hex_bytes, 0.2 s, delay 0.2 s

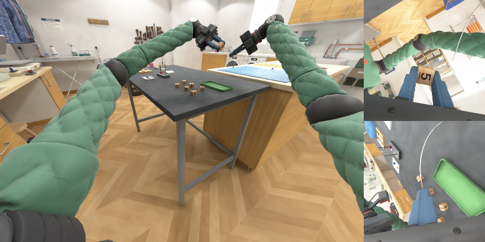R 293 45 815, -73 61 31, 60 79 -14, 0. L 185 -2 697, 59 38 -71, 72 -64 25, 24. Camera 1108, 0 53 85, 100 0 0

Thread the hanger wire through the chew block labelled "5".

7FB7FA7FB800800800FFF8118677DD7DD7AB855FFF
